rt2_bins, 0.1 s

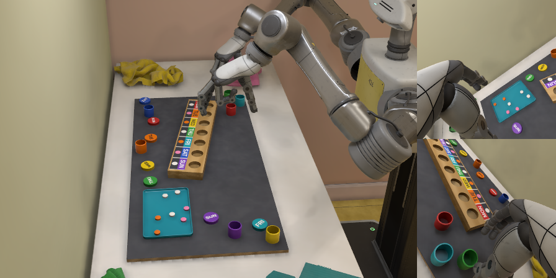R 524 -309 102, -1 0 -100, 91 42 0, 51, tips 13 18 134, 26 85 136, 6 86 135, -10 43 70. L 598 312 335, 0 0 -100, -100 0 0, 104, tips 9 10 133, 26 -112 135, 7 -113 135, -11 -43 71. Base. Camera 748 1506 1015, -7 -84 -54, -100 8 0

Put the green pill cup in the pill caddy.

0 127 128 126 128 128 128 133 128 128 128 128 130 128 128 131 128 129 128 128 128 128 128 128 128 128 0 128 128 128 128 128 128 128 128 128 128 128 128 128 128 128
